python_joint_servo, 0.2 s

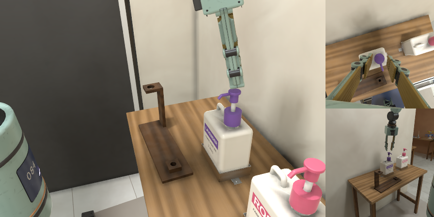R joints 4 24 123 -12 22 -148, 699 -67 319, 20 -9 -98, -42 -91 -1, 46. Torso joints 154. Camera 408 -598 578, 16 84 -51, 97 -23 -7
arm.servo_j([0.062, 0.419, 2.141, -0.205, 0.378, -2.583])
arm.gripper.move(0.046)
torso.move(0.154)

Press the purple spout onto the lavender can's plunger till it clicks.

arm.servo_j([0.061, 0.368, 2.127, -0.179, 0.449, -2.612])
